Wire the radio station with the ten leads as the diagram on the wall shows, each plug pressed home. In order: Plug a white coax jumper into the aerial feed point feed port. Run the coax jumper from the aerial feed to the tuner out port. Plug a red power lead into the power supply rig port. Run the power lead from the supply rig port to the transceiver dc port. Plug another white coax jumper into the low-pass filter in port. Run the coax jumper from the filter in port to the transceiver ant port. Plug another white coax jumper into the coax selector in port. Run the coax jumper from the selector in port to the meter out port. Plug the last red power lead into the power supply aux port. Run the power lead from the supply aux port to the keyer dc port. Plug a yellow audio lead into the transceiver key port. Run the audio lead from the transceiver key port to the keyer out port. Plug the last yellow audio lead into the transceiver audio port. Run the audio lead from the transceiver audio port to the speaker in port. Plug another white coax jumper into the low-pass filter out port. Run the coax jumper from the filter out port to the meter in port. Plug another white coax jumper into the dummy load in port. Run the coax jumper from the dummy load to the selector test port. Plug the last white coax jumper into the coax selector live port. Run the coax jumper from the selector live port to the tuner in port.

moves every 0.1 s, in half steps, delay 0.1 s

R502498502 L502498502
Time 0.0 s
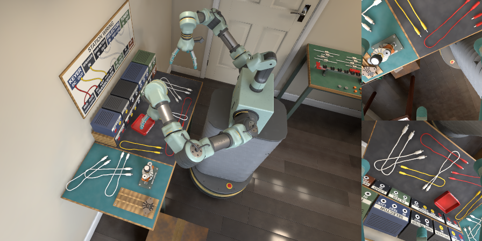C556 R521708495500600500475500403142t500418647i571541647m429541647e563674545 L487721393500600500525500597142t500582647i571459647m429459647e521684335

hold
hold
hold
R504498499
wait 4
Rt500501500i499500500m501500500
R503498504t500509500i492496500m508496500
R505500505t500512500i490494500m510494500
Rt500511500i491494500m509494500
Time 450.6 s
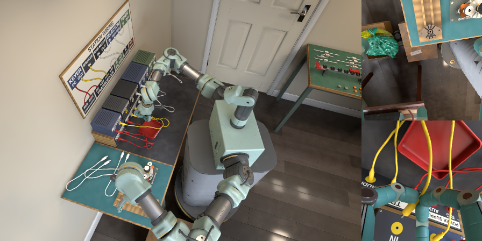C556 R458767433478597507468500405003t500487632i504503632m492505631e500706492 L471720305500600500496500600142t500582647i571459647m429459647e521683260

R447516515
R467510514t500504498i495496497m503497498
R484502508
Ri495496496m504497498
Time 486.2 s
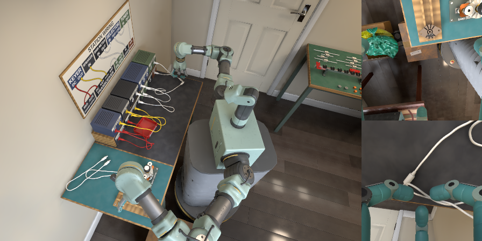C556 R519774530500600500426500567024t500480632i518510632m483510633e589720524 L472720305500600500496500600142t500582647i571459647m429459647e521684260

hold
hold
hold
R502508499
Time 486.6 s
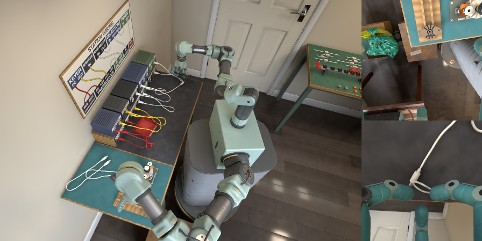C556 R519774531500600500428500570024t500480632i518510632m483510633e589720524 L471720305500600500496500600142t500582647i571459647m429459647e521684260

R502524499
R503550501
R503570501
R503580501500498500500e496516500
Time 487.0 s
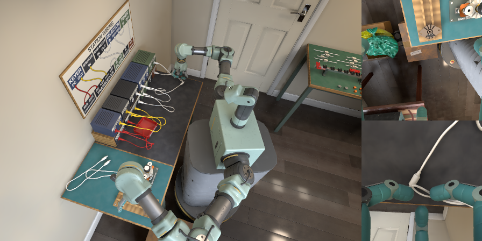C556 R519783531500600500428500570024t500480632i518510632m483510633e589721524 L472720305500600500496500600142t500582647i571459647m429459647e521684260

R502578499e496518500
R504566498e496516500
R504550498e496512500
R504536498
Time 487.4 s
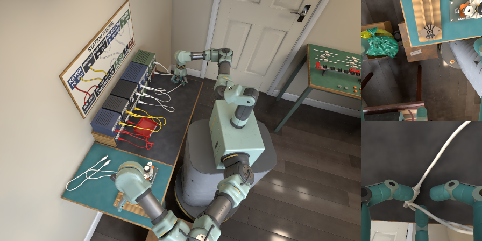C556 R519794531500600500427500569024t500480632i518510632m483510633e589724523 L472720305500600500496500600142t500582647i571459647m429459647e521684260

R502528499
R502520499
R502514499
hold
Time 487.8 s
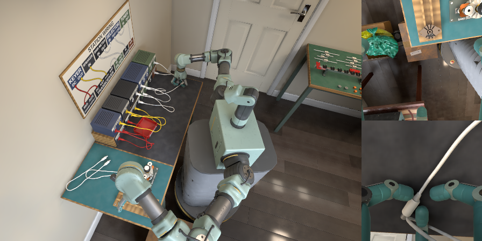C556 R519798531500600500427500569024t500480632i518510632m483510632e588725524 L472720305500600500496500600142t500582647i571459647m429459647e521684260

hold
hold
Rt500504500i497498500m503498500
Ri496498500
Rt500504501m504497501
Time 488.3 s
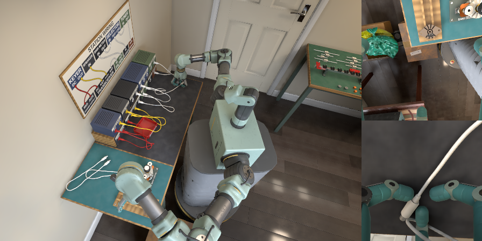C556 R519798531500600500427500569021t500482632i516509632m484510632e588725524 L472720305500600500496500600142t500582647i571459647m429459647e521684260

Rt500503501i496498501m504498501
Rt500498501m499500501
Rt500498500i496498500m499500500
Ri496497500
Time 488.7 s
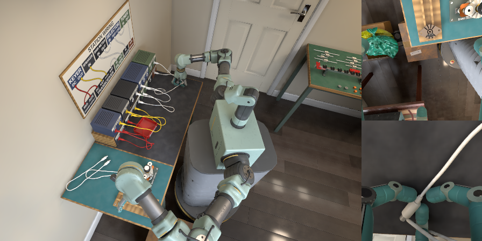C556 R519798531500600500427500569015t500483632i511507632m486508632e588725524 L472720305500600500496500600142t500582647i571459647m429459647e521684260

Ri496498500
Ri496498500
Ri496498500
Ri496498500
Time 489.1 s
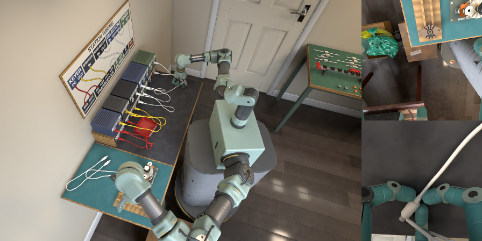C556 R519798531500600500427500569012t500483632i507504632m486508632e588725524 L472720305500600500496500600142t500582647i571459647m429459647e521684260

Ri496498501
Ri496498501
Ri496498501
Rt500501500i500499500
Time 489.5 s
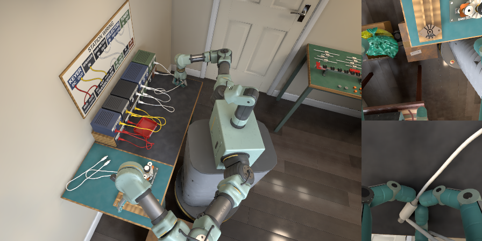C556 R519798531500600500427500569009t500482632i503502632m486508632e588725524 L472720305500600500496500600142t500582647i571459647m429459647e521684260

Rt500505498i496497496m506497497
Rt500509496i492495492m511494494
Rt500511494i489493489m513493491
Rt500508496i490494492m509495494
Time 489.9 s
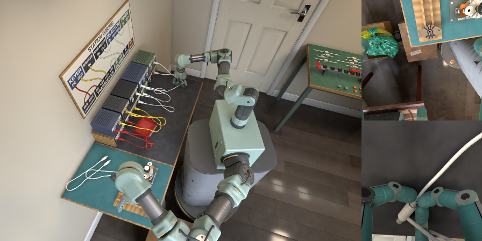C556 R519798531500600500427500569003t500485631i501502631m490506630e588725524 L472720305500600500496500600142t500582647i571459647m429459647e521684260

R502492499t500506497i491494494m506496496
R502484499i492494494
R502474499
R501464497t500507497m507496496
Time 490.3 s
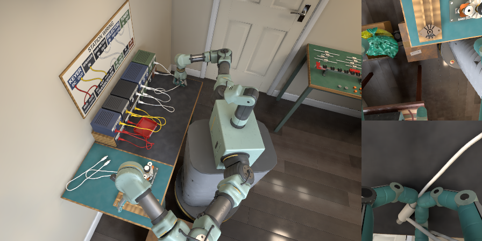C556 R520797531500600500427500569002t500486632i501502631m490505630e588724524 L471720305500600500496500600142t500582647i571459647m429459647e521684260

R501454497
R502452499i491494493
R502464499t500507496m507496495
hold
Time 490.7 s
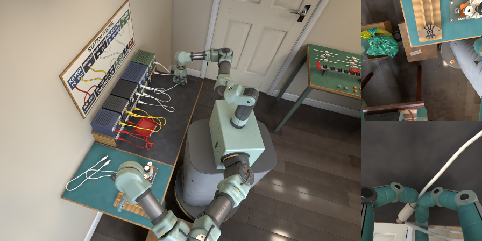C556 R519791531500600500427500569002t500486632i501502632m490506631e589723523 L472720305500600500496500600142t500582647i571459647m429459647e521684260

hold
hold
R502496499
hold
R499490494t500510493i487491488m511493491
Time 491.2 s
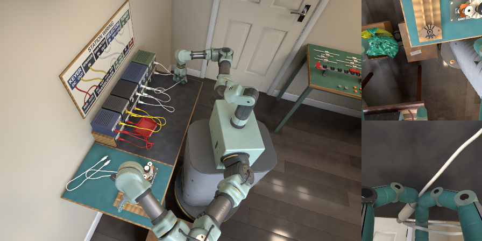C556 R519789531500600500427500569002t500486632i501502632m490506631e589723524 L472720305500600500496500600142t500582647i571459647m429459647e521684260

R494480483t500512492i485490486m513492489
R481462465e484498503
R468444444500498500500m514493489
R455434426501486502500t500511493i486491486
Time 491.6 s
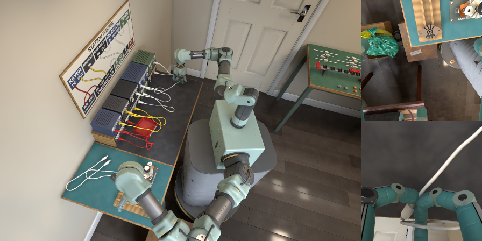C556 R516783525500600500427500568000t500488631i500501631m490504631e587722524 L472720305500600500496500600142t500582647i571459647m429459647e521684260

R448438412502468504500
R442450401503444505500
R440464396504424507500
R435472391506410508500
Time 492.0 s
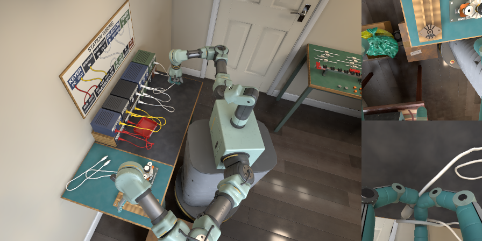C556 R505775509497600502409496540000t500488632i500501631m490504631e577719525 L472720305500600500496500600142t500582647i571459647m429459647e521684260

R435476390506404508500
R434478390508400507500
R434478390508400507500
R436476384511400508500t500513491i484490484m517492487
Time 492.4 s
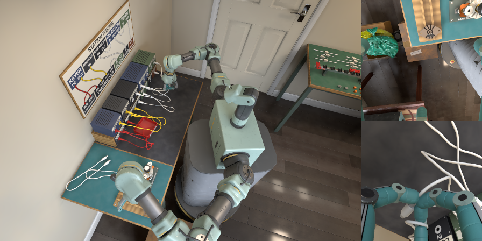C556 R495773494492600503401492491001t500489631i499501631m488503631e562717525 L471720306500600500496500600142t500582647i571459647m429459647e521684260

R437470373512400507500t500513490i483489481m521492485
R437466364515398508500t500515489i482488479m525493483e372472467
R434472379520400508500t500513490i483488481m521494484
R432480393520402508500t500510494i487491487m517497490
